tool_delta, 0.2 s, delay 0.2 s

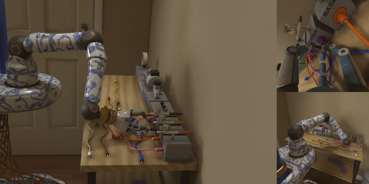R 67 621 1237, 88 38 30, -37 92 -10, 23, tips 0 -32 147, 12 6 146, -12 6 146. Base. Camera 660, 2 35 94, 100 -6 0

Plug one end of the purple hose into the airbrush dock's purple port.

R470474476496484494501t500500500i500501501m500500500 B500500500
